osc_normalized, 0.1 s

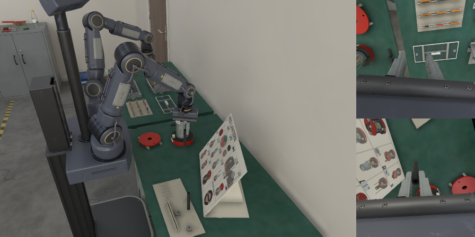R 422 -190 227, 0 -1 -100, -89 46 0, 12. L 381 371 308, 0 0 -100, 20 98 0, 40. Base. Camera 59 -1211 983, 26 81 -53, 95 -31 -1

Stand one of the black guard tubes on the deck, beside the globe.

[0.054, 0.153, 0.061, 0.000, 0.007, 0.105, 0.85, 0.000, 0.002, -0.001, 0.000, 0.000, 0.000, 0.27, 0.000, 0.000, 0.000]
